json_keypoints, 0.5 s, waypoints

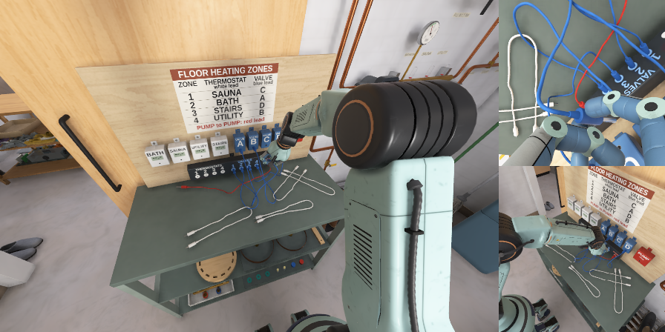R 575 -73 191, 36 11 -93, 89 25 37, 21, tips 0 28 99, 13 5 134, -13 4 134. Base. Camera 53 186 685, 72 -21 -66, -28 -96 0
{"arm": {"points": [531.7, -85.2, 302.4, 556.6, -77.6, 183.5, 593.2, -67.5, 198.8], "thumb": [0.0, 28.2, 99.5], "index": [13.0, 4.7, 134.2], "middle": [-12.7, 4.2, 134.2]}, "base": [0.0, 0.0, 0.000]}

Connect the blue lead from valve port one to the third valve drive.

{"arm": {"points": [614.5, -95.1, 296.7, 647.2, -93.9, 180.5, 671.4, -93.6, 190.2], "thumb": [0.0, 28.1, 99.5], "index": [4.9, 3.8, 130.2], "middle": [-4.1, 3.0, 130.0]}}
